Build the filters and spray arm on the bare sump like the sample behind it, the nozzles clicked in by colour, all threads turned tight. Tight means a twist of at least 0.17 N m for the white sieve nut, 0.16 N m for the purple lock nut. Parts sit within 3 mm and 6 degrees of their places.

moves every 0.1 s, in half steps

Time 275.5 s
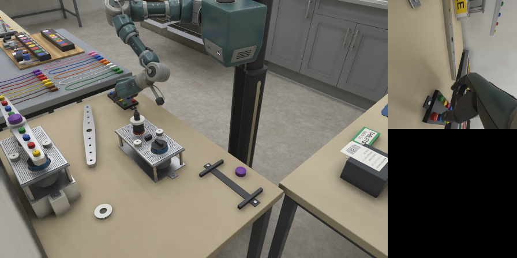C537 R426650503464570562413497452051t514506627i518590628m505554607r490541566l478539559e425575545

Ri506516496m502551518
Rt500491498i503506498m502529503
hold
hold
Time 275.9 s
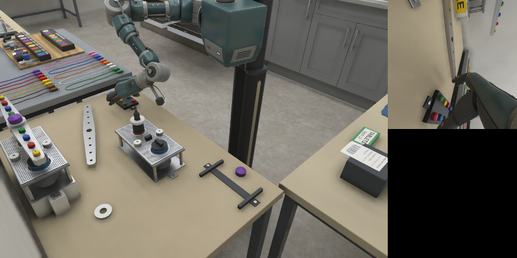C537 R426650503464570562413497452096t515488623i524606624m506605625r490541566l478539559e425575545

R500490503495502497500t500505501i500490501m500493500
R497482505488506494500t500511501i500485501m500488500
R492484512478510489500t500516501i500485501m500488500e492486555
R490492516472514484500t500513500i500488500m500488500e492488570
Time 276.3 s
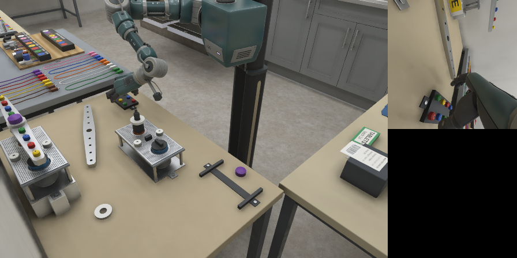C537 R425648504469576557411497455080t515498624i524592625m506595625r490541566l478539559e424573551

R488496517466516483500t500512500i500487500m500488500e494496582
R488496517468516485500t500513500i500488500m500488500
R488496517468514485500t500514500i500488500m500488500
R490496516466514486500t500512500i500488500m500488500
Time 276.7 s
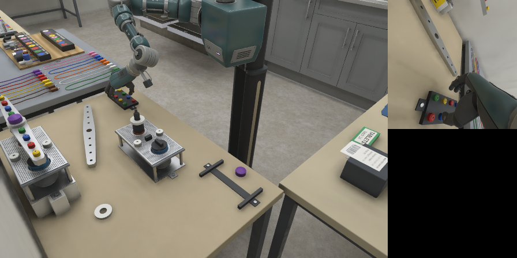C537 R423648507484590540406499466050t515514624i524577625m506581625r490541566l478539559e423573568

R491498517466514489500t500510500i500490500m500488500
R489500519466514489500t500509500i500495500m500493500
R489502519466514489500t500502500i500497500m500495500
R491504517467514491500t500503500m500496500
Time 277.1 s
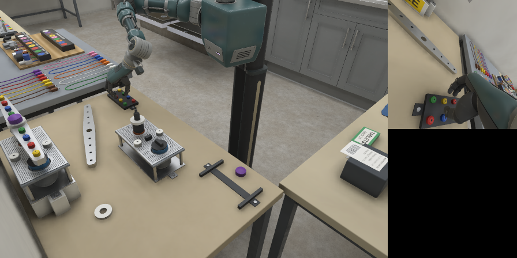C537 R421648510495598517403500475029t515525624i524568625m506570625r490541566l478539559e426576585

R496512514471514492500i500498499m500498499
R496516508478510495500t501512498i499494499m500494498r500500498l501500499
R500512503488504497500t500502500i500499500m500499500r500499500l501500500
Rt501509498i499496499m500495499r500500499l501500499
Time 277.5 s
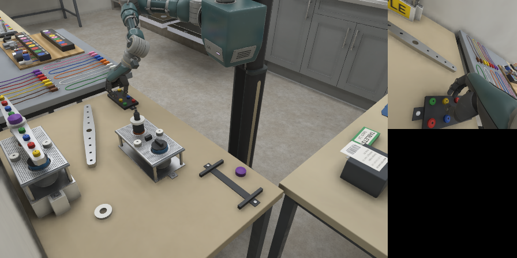C537 R419651512501600501402501482018t516531624i523563625m506565624r490541565l479539559e429580595

Rt499496501i500503501m500502501r500500501l500500501
hold
R502502499
R503514498e498498494
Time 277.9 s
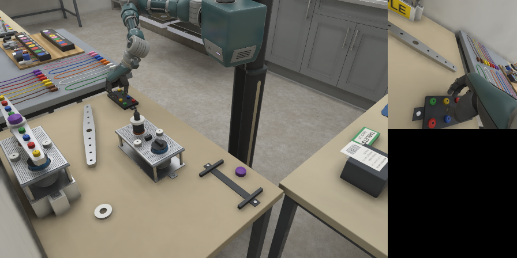C537 R419651512500600501402501482023t515528624i523566626m506566625r490541566l479539559e429580595

R503526498t500499500e497506492
R503526498
R503522500
hold
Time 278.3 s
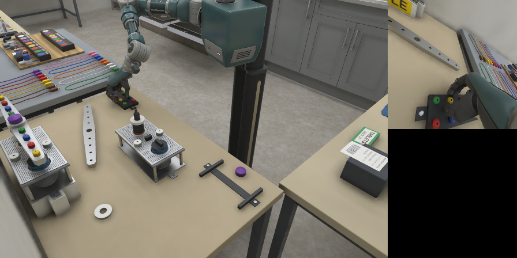C537 R420655511500600500402500482024t515527624i523566626m506566625r490541566l479539559e428582593

R503508500500502500500
hold
hold
Rt501502500i500496499m500498500
Rt501505500i500494499m500496500
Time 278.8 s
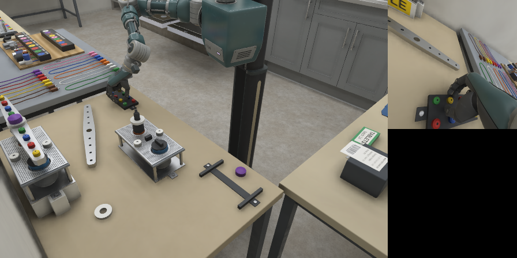C537 R420655511501600500402501482024t514527624i523566626m506566625r490541566l479539559e428582593

Ri500494500
Rm500496500
Rt501505500i500501500m500496500
Rt501506500m500496501
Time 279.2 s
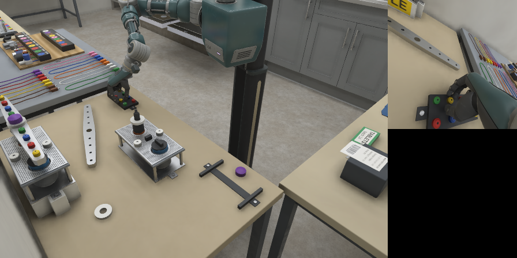C537 R420655511501600500402501482018t514528625i524562626m506561625r490541566l479539559e428582593

Rm500496501
Rt501508499i500501500m500501500
Rt501507498i500498500m500498499
Rt502510497i500495499m500497498r500500497l500500498
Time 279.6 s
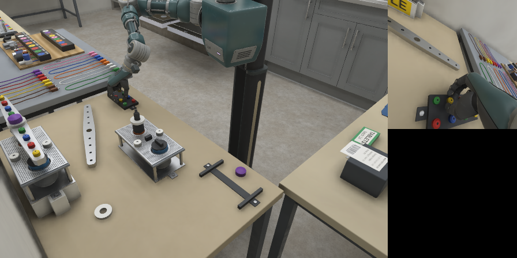C537 R420655511501600500402501482013t514532624i524562625m506560625r490541566l479539559e428582593

Rt502510497m500495498l501500497
Rt501509497i499495498
Rt501508498i499496499r500500497l501501497
hold
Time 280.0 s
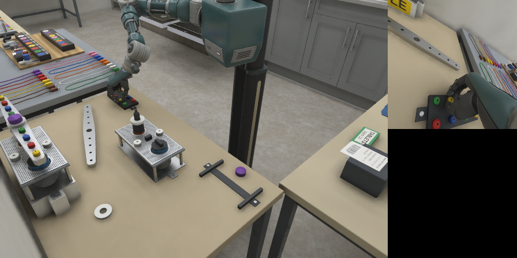C537 R420655511500600500402500482010t515535623i524560625m506559625r490541562l479540556e428582593

Rr500500497l500500498
Rr500500497l500500498
hold
Rt500507498r499501497l500501498
R503506500
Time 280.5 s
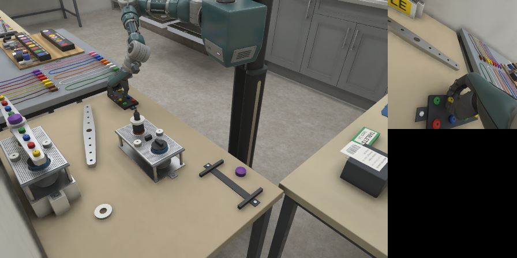C537 R420655511500600500402500482010t515535624i524560625m506559625r490541558l479540553e428582593

hold
Rr500501498l500501498
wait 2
R504496502
R503486500
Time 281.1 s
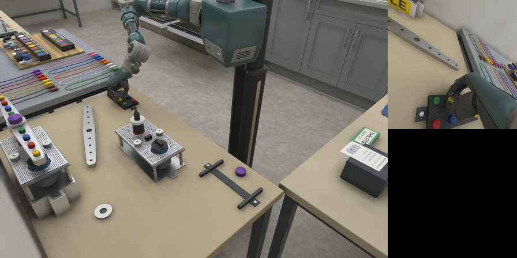C537 R420655511501600500402501482009t515535624i524560625m506559625r490542556l478542551e428582593

R503472490500496500500m500495498r500501500
R502464473500492500500t499504499i500499500
R499470437500484500500r500501501l500500501
R495482404501478502500e477486423
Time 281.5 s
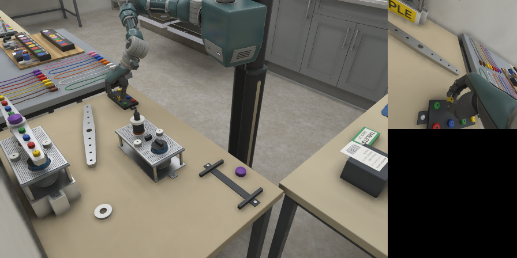C537 R419649505501600500403501477009t515535624i523559625m506559625r490543556l478542551e427579590

R496492386500472500500e478488408
R496494383500472500500e483496408
R496496383498472501500e487500410
R496498383498472501500t499506498e493502411
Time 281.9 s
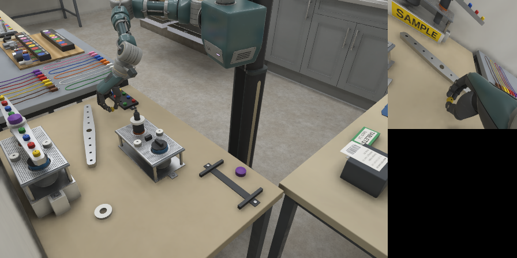C537 R418648481500600501409501458009t515535624i524558625m506559625r490543557l478542552e423578570

R495498381498470501500t499507498i500499499m500494498e499500412
R495502381498470501500i500498499r500500499e502510416
R493498383497472500500t499508498e507512415
R496498383497472500500l500500499e514508412
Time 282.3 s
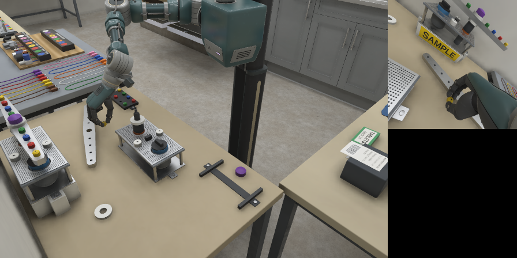C537 R417648457500600501420501440008t515535624i524558624m507559625r490543556l478542552e423578551

R496502383498472501500
R496502383498472501500
R495500384498472501500
R495508391498474501500e536526410
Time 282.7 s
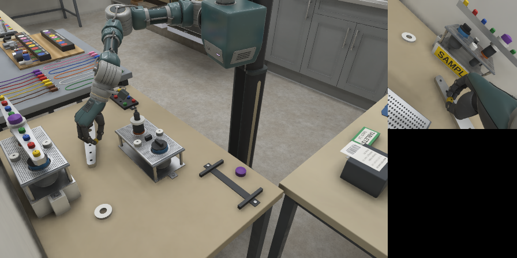C537 R416648432500600501434501425008t515535624i524558624m507559626r490543556l478542551e428582532

R496512414498478501500e534526424
R498516443498484501500e527524448
R499512473e516516472
Rt499506498i499500500
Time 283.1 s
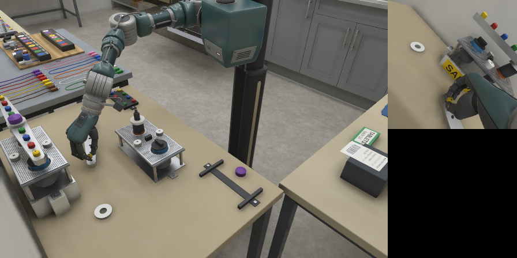C537 R415651419500600501443501418008t515535624i524558624m507559626r490543556l478542551e434585521

R500502503t499504499l501500501
Rr499500501
R501500502
hold
